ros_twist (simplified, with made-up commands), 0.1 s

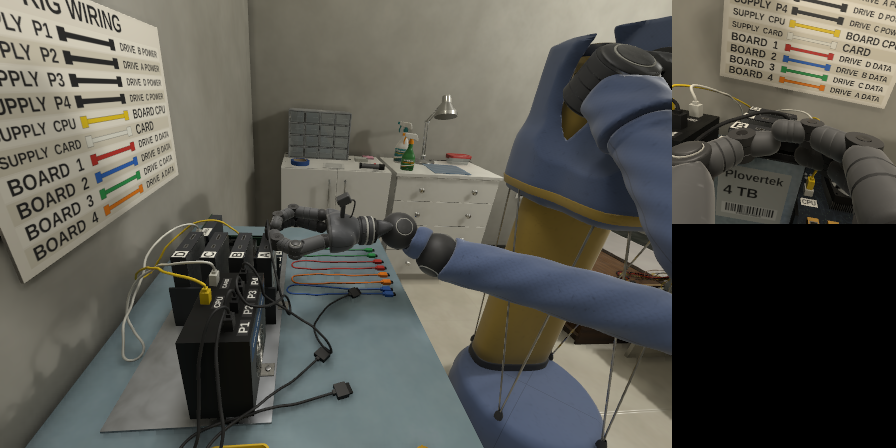R 249 -978 970, 6 -100 -1, -99 -6 13, 2, tips 0 -15 159, 15 -2 156, -15 22 163. Base. Camera 787 -902 1231, -91 9 -41, 7 100 7

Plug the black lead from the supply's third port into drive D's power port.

twist: {linear: {x: 0.008, y: 0.002, z: 0.028}, angular: {x: 0.00, y: 0.00, z: 0.00}}
gripper: {position: 0.000}
thumb: {thumb_x: 0.000, thumb_y: 0.000, thumb_z: 0.000}
index: {index_x: 0.000, index_y: 0.000, index_z: 0.000}
middle: {middle_x: 0.000, middle_y: 0.000, middle_z: 0.000}
cmd_vel: {linear: {x: 0.000, y: 0.000}, angular: {z: 0.00}}
